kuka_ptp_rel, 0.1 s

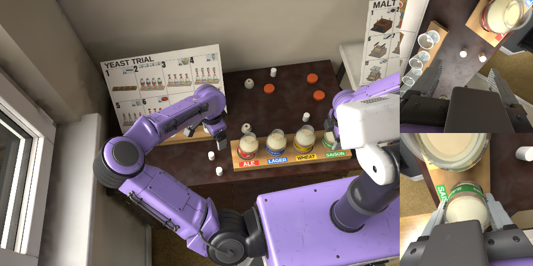R joints 131 28 27 125 -64 -47 -4, 392 -181 77, 1 -2 -100, 100 -7 1, 68. L joints 137 45 35 119 -48 -72 1, 440 220 173, 0 0 -100, -95 -32 0, 86. Torso joints 746. Base. Camera -92 247 1193, 47 2 -88, -16 -98 -11

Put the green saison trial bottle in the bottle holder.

R: PTP_REL {A1 0.11, A2 -0.17, A3 -0.03, A4 0.03, A5 0.14, A6 0.18, A7 -0.06}
R: GRIP(58.4)
L: PTP_REL {A1 0.06, A2 0.21, A3 -0.10, A4 0.08, A5 -0.11, A6 0.01, A7 -0.08}
